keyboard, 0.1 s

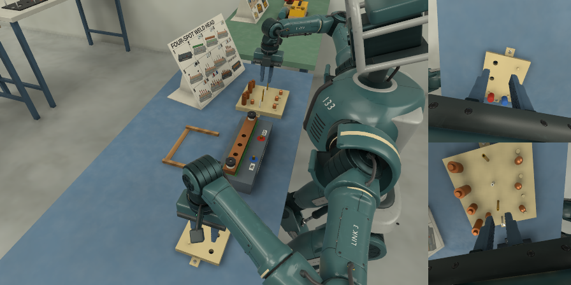R 212 604 1049, 1 100 0, 94 -1 -35, 20. L -24 615 352, 0 100 -1, -94 0 34, 35. Base. Camera 736, 0 68 74, 100 1 0

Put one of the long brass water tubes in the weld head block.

R> a1 f10
